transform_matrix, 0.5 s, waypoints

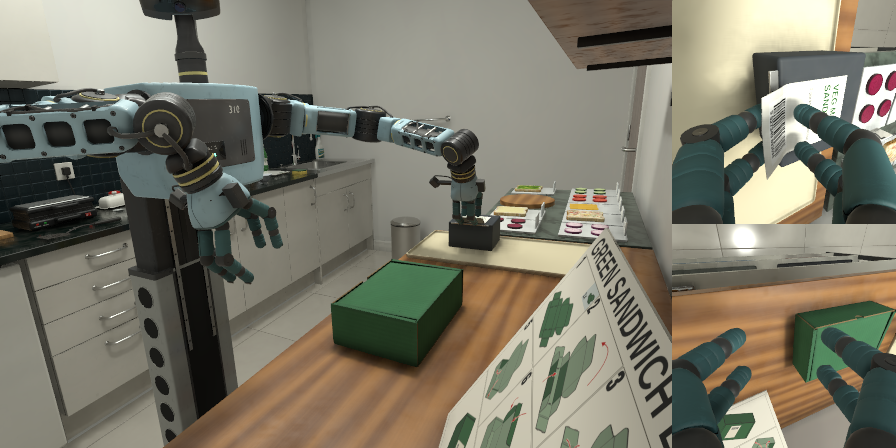R 390 -229 1052, 15 40 -90, 0 92 40, 60, tips 19 -38 131, 19 38 131, -19 37 131, -19 -38 131. L 541 453 963, 1 47 -88, 2 88 47, 16, tips 19 15 131, 19 -17 131, -19 -17 131, -19 17 131. Base. Camera 808 -658 1247, -51 82 -25, 85 52 -6
right matrix: -0.989 -0.002 0.148 0.390 0.058 0.915 0.399 -0.229 -0.137 0.403 -0.905 1.052; gripper: 0.060; thumb: 0.019 -0.038 0.131; index: 0.019 0.038 0.131; middle: -0.019 0.037 0.131; ring: -0.019 -0.038 0.131
left matrix: -1.000 0.020 0.008 0.541 0.022 0.883 0.468 0.453 0.003 0.468 -0.884 0.963; gripper: 0.016; thumb: 0.019 0.015 0.131; index: 0.019 -0.017 0.131; middle: -0.019 -0.017 0.131; ring: -0.019 0.017 0.131
base: 0.000 0.000 0.000

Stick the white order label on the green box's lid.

right matrix: -0.988 0.001 0.154 0.390 0.062 0.918 0.393 -0.229 -0.141 0.397 -0.907 1.052; thumb: 0.019 -0.039 0.131; middle: -0.019 0.038 0.132
left matrix: -1.000 0.012 0.005 0.540 0.013 0.884 0.468 0.451 0.002 0.468 -0.884 0.968; gripper: 0.000; thumb: 0.019 0.006 0.131; index: 0.019 -0.008 0.131; middle: -0.019 -0.008 0.131; ring: -0.019 0.008 0.131
